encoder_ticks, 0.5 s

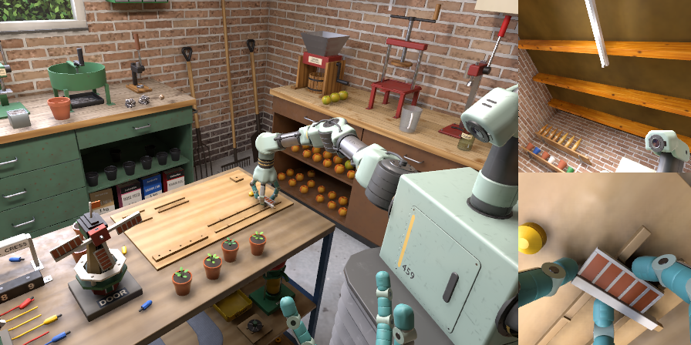R joints 103 102 -130 58 125 -77 -148, 151 -785 28, 0 0 -100, -55 83 0, 42, tips 0 -33 146, 29 17 147, -18 9 147. L joints 15 22 -9 135 -30 35 -89, 340 115 475, 5 -56 82, -6 82 57, 142, tips 0 82 147, 71 -41 147, -71 -41 147. Torso joints 401. Base. Camera 557 379 813, -27 -84 -48, -96 28 5
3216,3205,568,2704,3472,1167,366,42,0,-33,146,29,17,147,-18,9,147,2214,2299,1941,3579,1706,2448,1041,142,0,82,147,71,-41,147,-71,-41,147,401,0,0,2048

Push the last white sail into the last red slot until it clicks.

3193,3228,653,2758,3425,1128,427,27,0,-30,145,21,16,145,-10,7,145,2214,2298,1941,3579,1706,2449,1041,142,0,82,147,71,-41,147,-71,-41,147,401,0,0,2048
